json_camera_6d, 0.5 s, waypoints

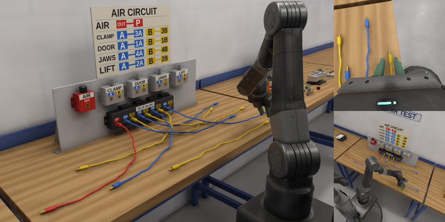R 451 11 1432, 38 70 61, 67 24 -70, 26. Base. Camera 555, -1 -94 -34
{"arm": {"position": [0.451, 0.011, 1.432], "rotation": [0.634, -0.674, 0.378, 0.674, 0.242, -0.698], "gripper": 0.026}, "base": [0.000, 0.000, 0.000]}

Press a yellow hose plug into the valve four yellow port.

{"arm": {"position": [0.458, 0.044, 1.450], "rotation": [0.634, -0.674, 0.378, 0.674, 0.242, -0.698], "gripper": 0.026}, "base": [0.000, 0.000, 0.000]}
